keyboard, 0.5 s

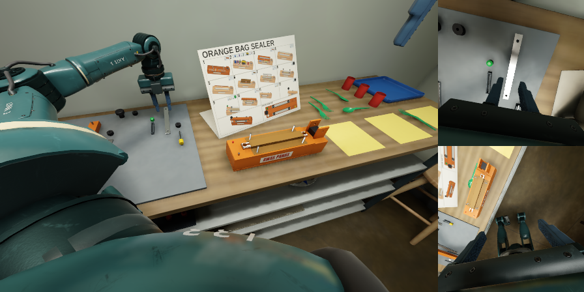R 270 47 198, 0 100 0, 82 0 -57, 110. L -214 355 553, 0 100 -1, 97 0 23, 33. Base. Head 34 46. Camera 432, 0 72 70, 100 0 0

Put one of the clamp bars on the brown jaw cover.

L> a3 f7 w5 q1
